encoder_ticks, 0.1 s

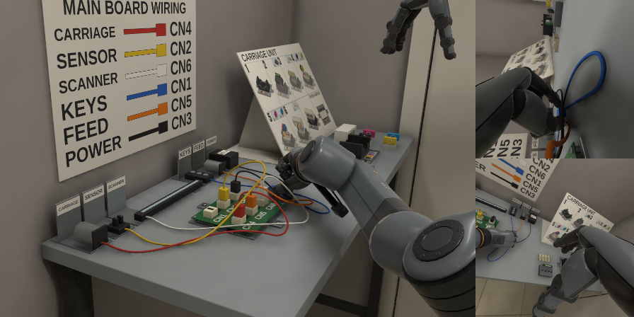R joints 92 51 -61 123 71 -98 89, 505 12 309, 0 0 -100, 100 0 0, 96, tips 17 -13 122, 29 106 124, 6 107 125, -18 107 121. L joints 25 42 -40 96 18 -24 -20, 694 154 19, 75 14 -65, -36 91 -22, 6, tips 16 -30 124, 25 -60 125, 6 -44 75, -13 -40 67. Torso joints 607. Base. Camera 49 828 378, 72 -62 -31, -65 -76 3
3097,2627,1359,3448,2856,935,3058,96,17,-13,122,29,106,124,6,107,125,-18,107,121,2328,2525,1589,3140,2257,1779,1817,6,16,-30,124,25,-60,125,6,-44,75,-13,-40,67,607,0,0,2048

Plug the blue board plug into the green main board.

3097,2626,1359,3447,2856,935,3058,96,17,-13,122,29,106,124,6,107,125,-18,107,121,2328,2525,1589,3139,2258,1779,1817,0,18,-40,121,24,-49,121,6,-44,73,-13,-40,66,607,0,0,2048
